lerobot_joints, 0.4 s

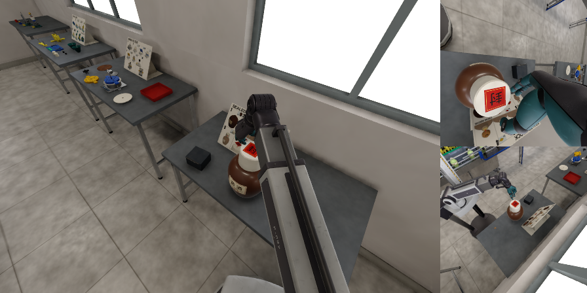R joints -31 106 84 4 -84 -90, 583 305 415, 55 -31 -78, -25 83 -51, 60, tips 15 10 122, 24 85 123, 7 85 123, -8 31 78, -18 32 70. Torso joints 698. Base. Head 24 47. Camera 26 205 958, 62 28 -73, 41 -91 0
{"j1.pos": -31.2, "j2.pos": 105.9, "j3.pos": 84.3, "j4.pos": 3.8, "j5.pos": -83.8, "j6.pos": -89.9, "grip.pos": 64, "thumb_x.pos": 14.6, "thumb_y.pos": 9.9, "thumb_z.pos": 122.0, "index_x.pos": 23.6, "index_y.pos": 85.0, "index_z.pos": 123.0, "middle_x.pos": 6.8, "middle_y.pos": 84.6, "middle_z.pos": 123.3, "ring_x.pos": -8.3, "ring_y.pos": 31.5, "ring_z.pos": 78.3, "little_x.pos": -18.1, "little_y.pos": 32.2, "little_z.pos": 70.2, "t1.pos": 698.1, "forward.pos": 0.0, "left.pos": 0.0, "turn_left.pos": 0.0, "pan.pos": 24.0, "tilt.pos": 47.1}

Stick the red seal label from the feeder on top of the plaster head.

{"j1.pos": -30.0, "j2.pos": 105.1, "j3.pos": 96.7, "j4.pos": 2.5, "j5.pos": -80.3, "j6.pos": -64.6, "grip.pos": 64, "thumb_x.pos": 14.7, "thumb_y.pos": 9.7, "thumb_z.pos": 122.0, "index_x.pos": 23.6, "index_y.pos": 84.9, "index_z.pos": 123.0, "middle_x.pos": 6.7, "middle_y.pos": 84.8, "middle_z.pos": 123.3, "ring_x.pos": -8.3, "ring_y.pos": 31.4, "ring_z.pos": 78.1, "little_x.pos": -17.9, "little_y.pos": 32.8, "little_z.pos": 70.6, "t1.pos": 698.1, "forward.pos": 0.0, "left.pos": -0.1, "turn_left.pos": 0.0, "pan.pos": 23.9, "tilt.pos": 47.0}
